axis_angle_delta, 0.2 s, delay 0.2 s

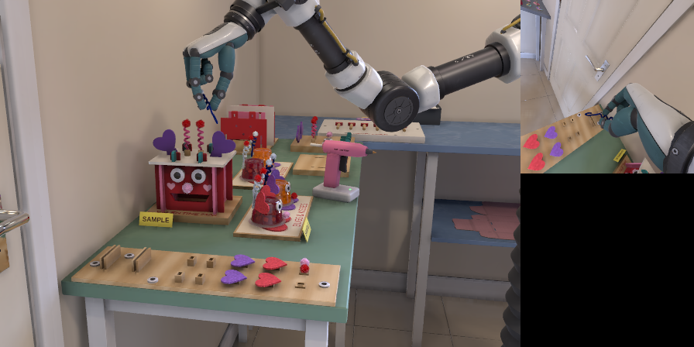R 622 -480 301, 15 5 -99, 94 -31 12, 0, tips 15 36 124, 16 56 125, 7 45 62, -10 42 56, -22 42 51. Base. Camera 1205 251 434, -67 -69 -27, -72 70 0

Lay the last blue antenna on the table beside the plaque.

position: 0.0 -0.1 -0.1; rotation: 0.97 -0.21 0.15 0.1; thumb: 0.1 1.1 -0.4; index: 0.2 -1.2 -0.4; middle: 0.0 0.0 0.0; ring: 0.0 0.0 0.0; little: 0.0 0.0 0.0
base: -0.3 -6.7 -10.8
